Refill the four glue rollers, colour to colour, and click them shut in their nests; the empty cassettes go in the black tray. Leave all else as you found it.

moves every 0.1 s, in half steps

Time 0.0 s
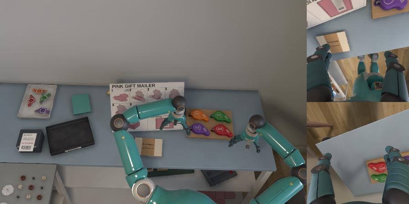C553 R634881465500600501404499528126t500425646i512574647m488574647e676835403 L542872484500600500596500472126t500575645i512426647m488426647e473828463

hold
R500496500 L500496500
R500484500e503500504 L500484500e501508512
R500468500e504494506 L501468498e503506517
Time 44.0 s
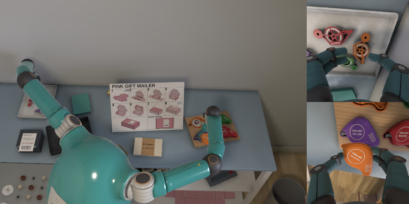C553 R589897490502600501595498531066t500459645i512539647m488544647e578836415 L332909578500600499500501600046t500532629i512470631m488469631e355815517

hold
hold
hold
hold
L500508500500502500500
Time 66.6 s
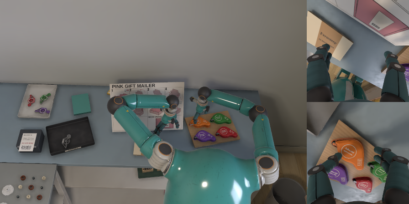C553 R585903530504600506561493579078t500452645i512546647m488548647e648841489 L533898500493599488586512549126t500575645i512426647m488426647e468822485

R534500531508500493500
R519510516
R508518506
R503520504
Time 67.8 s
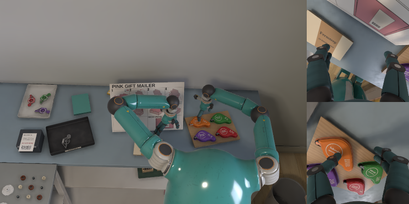C553 R590905535504600506560493580079t500451645i512546647m488548647e649842489 L533898499493599488586512549126t500575645i512426647m488426647e468822485

R499494497
R499480497
R497482496
R498490499t500499500
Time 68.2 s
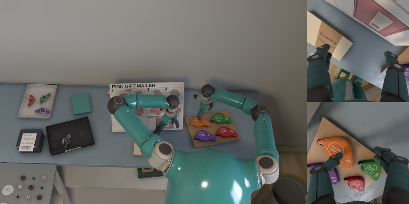C553 R590902535506599509560489579076t500454646i512546647m488548647e649840489 L533898500493599488586512549126t500575645i512426647m488426647e468822485

Rt500498499
hold
R500498500
R498488499
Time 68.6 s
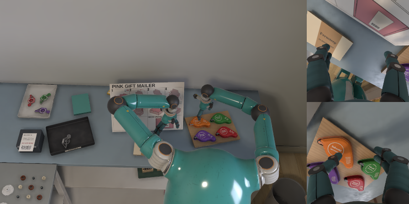C553 R590901535507599510560488579078t500452646i512546647m488548647e649839489 L533898500493599488586512549126t500575645i512426647m488426647e468822485

R498480499
R497486496
R491496491497500501500
R472502475493500505500
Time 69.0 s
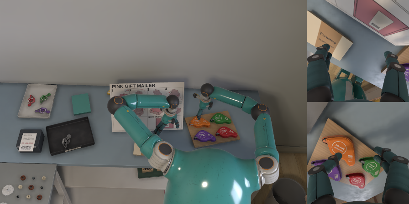C553 R588899533506599508561489579078t500452646i512546647m488548647e649838489 L533898500493599488586512549126t500575645i512426647m488426647e468822485

R457504461489502508500
R461506462489502508500
R473504473493500505500
R487502487
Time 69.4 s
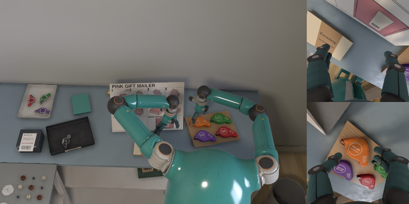C553 R581899526502600502561497579078t500452646i512546647m488548647e646840490 L533898500493599488586512549126t500575645i512426647m488426647e468822485

R496502496499500502500
hold
hold
hold
R509502509501500498500
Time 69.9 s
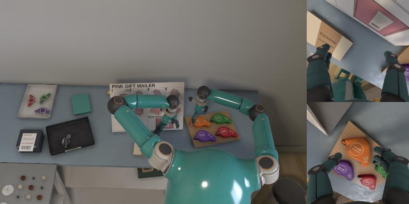C553 R580900526501600502561498579078t500452646i512546647m488548647e646840490 L533898500493599488586512549126t500575645i512426647m488426647e468822485

R521506520504500496500
R535510533510500494500
R543514539511500492500
R535516533508500493500
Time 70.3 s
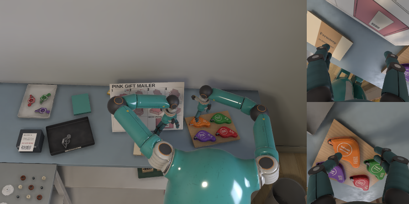C553 R588902532506600508561491579078t500452646i512546647m488548647e648840489 L533898500493599488586512549126t500575645i512426647m488426647e468822485

R520518519504500496500
R509520509
R503522504
R503526504
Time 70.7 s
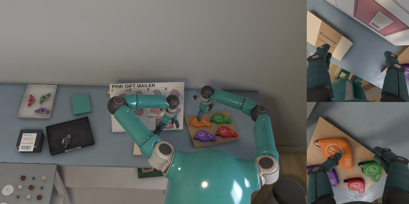C553 R590905535507599509561488578079t500452645i512546647m488548647e649841489 L533898499493599488586512550126t500575645i512426647m488426647e468822485

R503530504
R503534504
R504538502
R504540502t500502502
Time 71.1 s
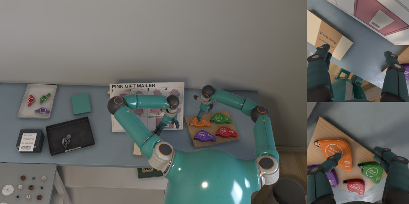C553 R590905535504600507561492579079t500451644i512546647m488548647e649842489 L533898499493599488586512549126t500575645i512426647m488426647e468822485

hold
R502526501
R501508498
R497490496t500502502
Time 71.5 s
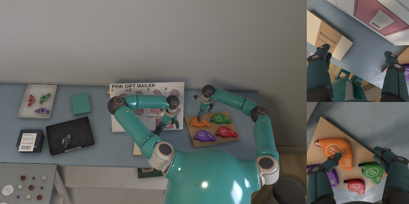C553 R590905535504600506561492579078t500452645i512546647m488548647e649842489 L533898499493599488586512549126t500575645i512426647m488426647e468822485

R497478496
R497478496
Rt500499500
R500498500t500499499
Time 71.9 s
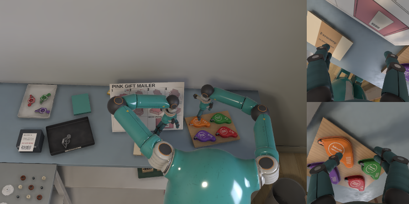C553 R590902535507599509561488578077t500453647i512546647m488548647e649839489 L533898500493599488586512550126t500575645i512426647m488426647e468822485

hold
hold
hold
R500494500
R500488500
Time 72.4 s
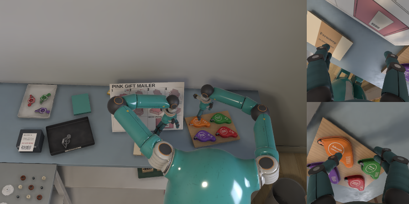C553 R590901535508599510561488578078t500452646i512546647m488548647e649839489 L533898500493599488586512549126t500575645i512426647m488426647e468822485

R500484500 L513502502
R500488500 L530504502
R509494500 L557504506
R519500498499500502500 L581506512
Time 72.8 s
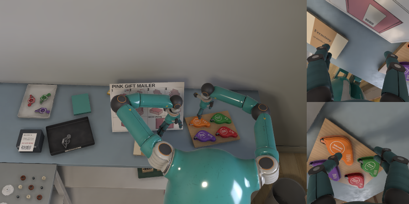C553 R590899535507599510561488578078t500452646i512546647m488548647e650837489 L538899500493599488586512550126t500575645i512426647m488426647e474823490

R535502497496502503500 L602506520e591510559
R549504496496504504500 L612506527
R565504495493504505500 L613504537
R572502496493504505500 L610500544
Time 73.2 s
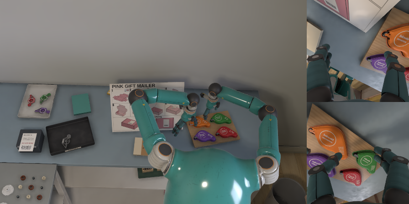C553 R601899534505600506563492577078t500452646i512546647m488548647e660838487 L564900506493599488586512550126t500575645i512426647m488426647e496827502

R565504495493504505500 L596500549
R552504495493502505500 L579500547
R535502497496502503500 L556500535
R521502499 L534500522
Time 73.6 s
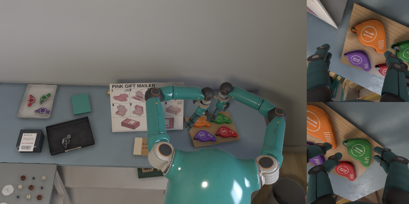C553 R613899533501600502565498576078t500452646i512546647m488548647e670839484 L581900516493599487586513550126t500575645i512426647m488426647e514829506

R509500500 L515500510
hold
hold
hold
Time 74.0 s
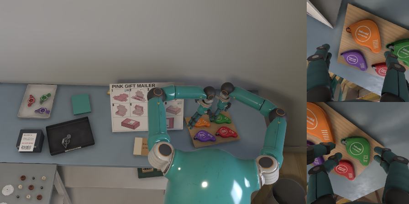C553 R614899533501600502565498576078t500452646i512546647m488548647e670839483 L583900517493599488586512550126t500575645i512426647m488426647e516829506

R500500500499500502500
hold
hold
hold
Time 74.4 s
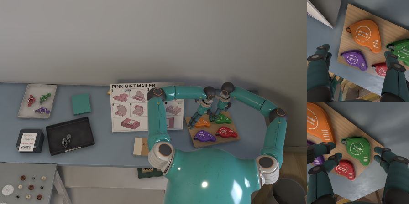C553 R614899533501600502565498576078t500452646i512546647m488548647e671839483 L583900517493599488586512550126t500575645i512426647m488426647e516829506

R500512500 L502504501
R500524500 L506506505
R499538502 L512512508
R501544503 L515514510
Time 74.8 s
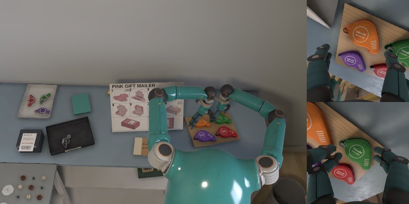C553 R614906533501600501565498576078t500452646i512546647m488548647e670841483 L585902518493599488586512550126t500575645i512426647m488426647e518830506

R500536500 L512512508
R500524500 L508506506
hold
L502502501
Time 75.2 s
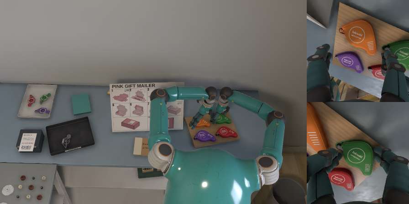C553 R614910533501600502565498576078t500452646i512546647m488548647e670844483 L587903519493599488586512550126t500575645i512426647m488426647e520832507

R500502500
hold
Rt500504500i500496500m500496500
Rt500505500m500495500 L500504500
Ri500496500 L500508500
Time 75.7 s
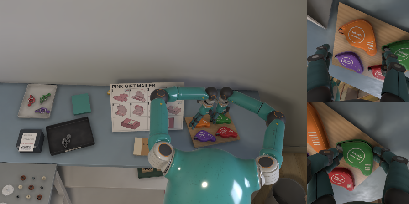C553 R614910533500600501565499576073t500454645i512544647m488545647e670844483 L587904519493599488586512550126t500575645i512426647m488426647e520832507

Ri500495500m500495500 L499508502
Rt500505500i500495500m500500499 L499508502
Ri500495500 L500508500
Rt500499500i500495500m500501500 L501508498
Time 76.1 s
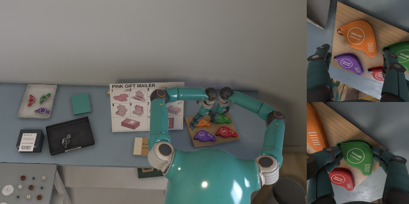C553 R614910533500600501565499576070t500456645i512541647m488545646e670844483 L587905519493599488586512550126t500575645i512426647m488426647e520833507

Rt500499500i500500499 L500506500
Rt500509499i500494499m500492500 L498508499
Rt500520497i500487498m500485499 L496514498
Rt500527495i500481497m500480498 L493518496
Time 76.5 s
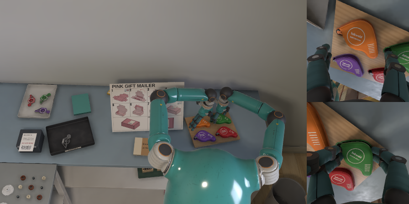C553 R614910533500600502565499576066t500458645i512539646m488543646e670844483 L586907519494599488586511550126t500576645i512426647m488426647e520834507

L489524495
Rt500526495i500480497m500478497 L488532492
R501500503501502498500i500479497 L488536492t500496502
L487540494t500493504
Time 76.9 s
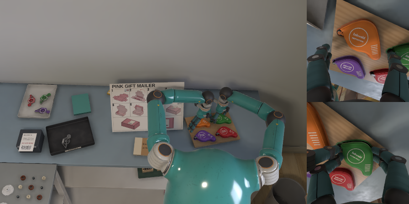C553 R614910533501600502565498576065t500459645i512539646m488543646e670844483 L585909518498600491586507550126t500582642i512426647m488426647e516835506

R503498504499500497500 L489542495t500491505
R504496506500500496500 L491542496t500488506
R505492507 L491540496t500484507
R505490507501500498500 Lt500482508
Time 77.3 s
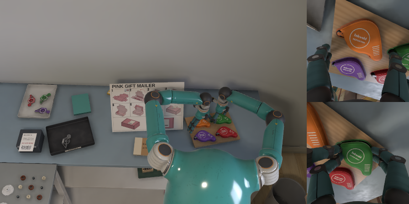C553 R614909533503600502565496576065t500458645i512538647m488542647e669844484 L584910518502600493587502550126t500585641i512426647m488426647e513836506

R504490506502500496500 L491538496t500479509
R502490505 Lt500477509
R501496503501500498500 Lt500476510
R501496503501500498500 Lt500474510
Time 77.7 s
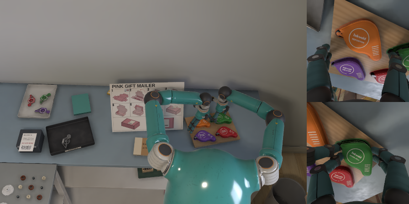C553 R614908533505600503565494576065t500458645i512538647m488542647e668843484 L585910518503600494587501550126t500584641i512426647m488426647e512836506

R503496504 Lt500472510
R500496504501500498500 Lt500471510
Lt500469510
Lt500468510
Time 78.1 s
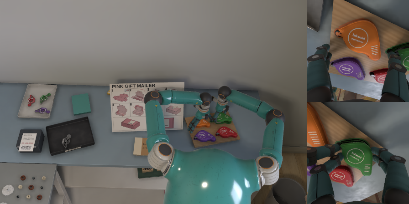C553 R614907534507600504565493576065t500458645i512538647m488542647e668842484 L585910518503600494587500550126t500582642i512426647m488426647e512836506

Lt500467510
Lt500466510
Lt500465509
Lt500464509
R502502505 Lt500464509
Lt500464509
R500502504 Lt500463509
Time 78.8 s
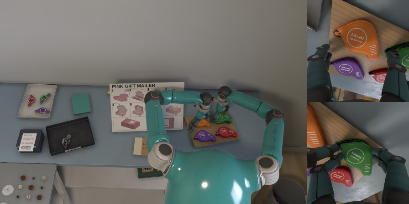C553 R615907534507600504565493576065t500458645i512538647m488542647e668842484 L586910518503600494587500550126t500579644i512426647m488426647e513835506

Lt500463508
Lt500462508
hold
R500494504t500523496i500484498m500483498 L486534493t500480503i500509500m500509500
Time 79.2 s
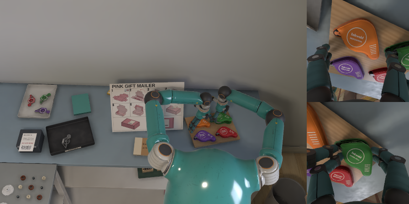C553 R615907534507600504565493576065t500458645i512538647m488542647e668842484 L586910518504600495587499550126t500576645i512426647m488426647e513835506

R500482504t500520497i500486498m500485498 L492518498t500484501i500512500m500512500e547500504
R507468504t500517498i500488499m500487499 L499500502t500485501
R521458504t500516498i500489499m500488499 L504482504t500482502i500509499m500509499
R547464508499500502500t500515498i500490499m500489499 L506474505t500496502i500510499m500510499
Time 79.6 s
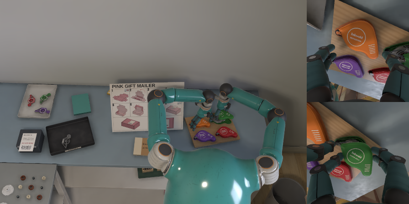C553 R617901535507600504565493576066t500458645i512539647m488543647e670839484 L586907519497599490586508550109t500565645i512439647m488439647e517833507

R579480513498500504500t500514499 L505472503t500505501i500511500m500510500
R604494516496500504500t500513499i500490499m500489499 L503476499497502505500i500511500m500511500
R615498520497500505500i500491499m500490499 L504476502499504502500t500503500i500512498m500512498
R614498519498500504500 L507482504500512500500i500512494m500511495
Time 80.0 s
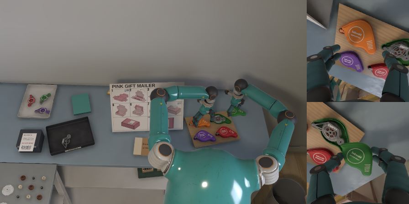C553 R637897538503600502565496576066t500457646i512539647m488543647e681837478 L587901519494599489587511548100t500570646i512452646m488452646e520830506

R604498516498500504500t500513499 L511494505502524501500i500512489m500512489
R580498514t500512499 L518502509503540499500t500497500i500510490m500510490
R554502509 L523506512503554499500t500489501i500501502m500502501
R529502505500500500500i500492499 L529506514502562496500t500490500i500501497m500501497
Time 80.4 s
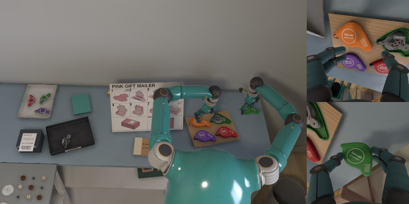C553 R655896541501600502565498576066t500457646i512539647m488543647e688836473 L591900521491599492597510522084t500566646i512465637m488465637e525830506

L530504515503566495500t500485499i500503493m500503493
L532504516503570495500t500482497i500503493m500503493
R498502499 L532506516503572495500t500483493i500503495m500503495
L532506516502572496500t500486490
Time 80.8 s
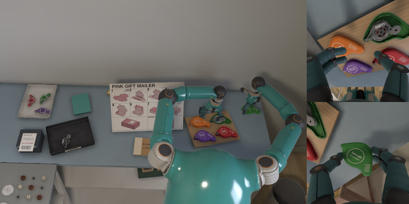C553 R657896542501600502565498576066t500457646i512539647m488543647e688836473 L597901525492600497597507477064t500549645i512467632m488467632e531832506

L533506514500572496500t500488488
L532504516501570494500t500495493
L532506516499570493500t500497495
L532506516498572495500t500498496
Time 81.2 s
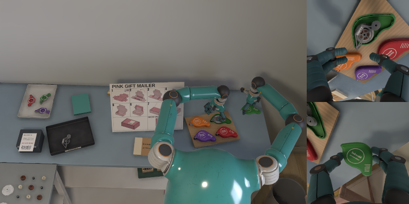C553 R657896541501600502565498576066t500457646i512539647m488543647e688836473 L605902529496600501566503425049t500535632i512469631m488469631e537834505

L531504518497570496500t500498500i500501500m500501500
L529504514497562496500t500498502i500503499m500503499
L523504512499552497500t500499500i500501500m500501500
L517502511499540497500t500499498i500499500m500499500
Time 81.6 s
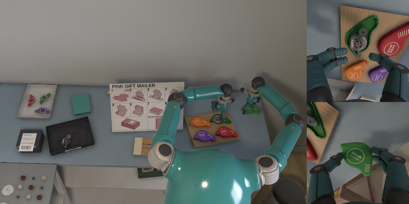C553 R657897541501600502565498576066t500457646i512539647m488543647e688836473 L611903532499600500525500403045t500533632i512471630m488470630e543836504

L513500506499526497500
L505502503501512498500m500499500
L502502501500504500500
hold
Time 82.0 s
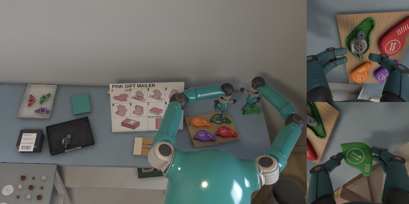C553 R657897541501600502565498576066t500457646i512539647m488543647e688836473 L613903533500600500513500401046t500532630i512469630m488469630e545836503

hold
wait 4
R501500498
hold
R499500497
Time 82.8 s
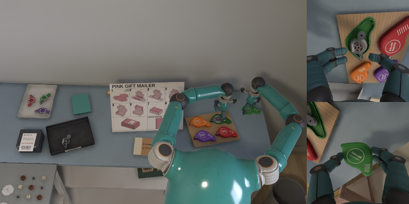C553 R657897541501600502565498576066t500457646i512539647m488543647e688836473 L613903533500600500513500401046t500532630i512469630m488469630e545836503

hold
hold
L500512500
L500526500500496500500
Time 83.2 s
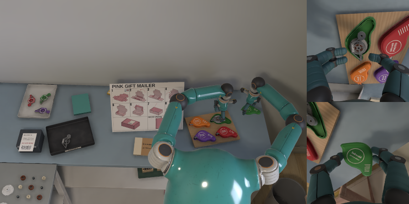C553 R657896541501600502565498576066t500457646i512539647m488543647e689836473 L613905533500600500513500401046t500532630i512469630m488469630e545837503

L502538501500494500500
L502542501500494500500
L500536500
L500524500
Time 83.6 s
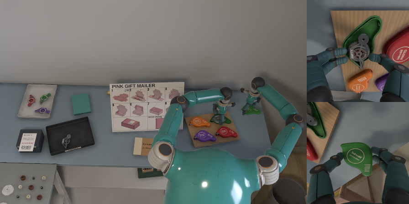C553 R657897541501600502565498576066t500457646i512539647m488543647e689836473 L613913533500600500517500401046t500532630i512469630m488469630e546841503

L500512500
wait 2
Lt500497500i500504500m500504500
Li500505500m500505500
Lt500494500m500505500
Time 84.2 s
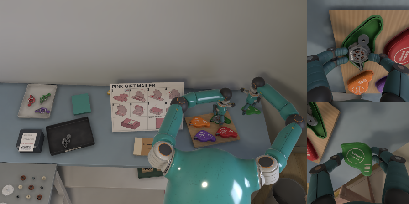C553 R657897541501600502565498576066t500457646i512539647m488543647e689836473 L613914533500600500517500401042t500530630i512472630m488472630e546842502

Lt500495500i500505500m500505500
Lt500500499i500505500m500502500
Lt500500499i500501500
Lt500497498i500502499m500502499
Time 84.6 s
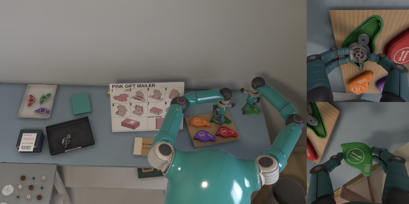C553 R657897541501600502565498576066t500457646i512539647m488543647e688836473 L613913533500600500517500401037t500529629i512475631m488474631e546842502

Li500501499
L500500500t500496499i500502499m500503499
L500490500t500497500
L500474500i500503499
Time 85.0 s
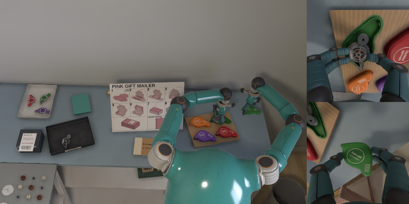C553 R657897541501600502565498576066t500457646i512539647m488543647e688836473 L613913533500600500517500401035t500527629i512475630m488475630e546841503

L500448500
L499426497
L496410496
L487408494500498500500
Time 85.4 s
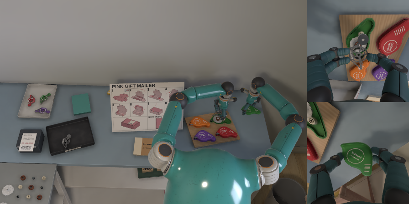C553 R657897541501600502565498576066t500457646i512539647m488543647e689836473 L612898533500600500517500401035t500527629i512475630m488475630e544833503

L464430482500492500500
L437462469500488500500e424466513
L412486456498482499500
L396496448497480501500
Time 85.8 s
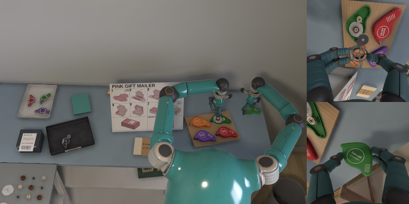C553 R657896541501600502565498576066t500457646i512539647m488543647e688836473 L600887526501600501526500403035t500527629i512475630m488475630e528825506

L388502446497478501500
L386502447499476502500
L382502454499478502500
L380502462497478501500
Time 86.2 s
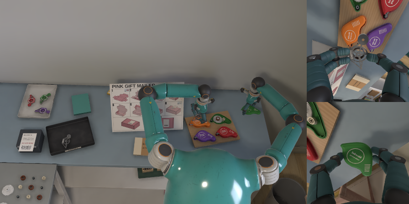C553 R657897541501600502565498576066t500457646i512539647m488543647e688836473 L575887515500600501541501409035t500527629i512475630m488475630e501823503

L379502473497476501500e384488455
L378502479497476501500e389484444
L377502483498478499500
L378502485498478499500
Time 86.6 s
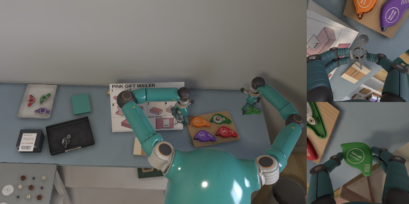C553 R657896541501600502565498576066t500457646i512539647m488543647e688836472 L548887510501600500557500418035t500527629i512475630m488475630e476821491

L377500487499478502500
L377500487499478502500
L377500487500478500500
L379500486500478500500
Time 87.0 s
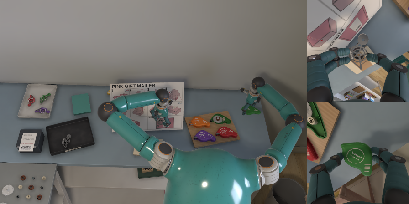C553 R657897541501600502565498576066t500457646i512539647m488543647e688836472 L520887507501600500570500429035t500527629i512475630m488475630e456818470

L379500486499478502500
L378502488499478502500
L377502487500478500500
L377500487500478500500
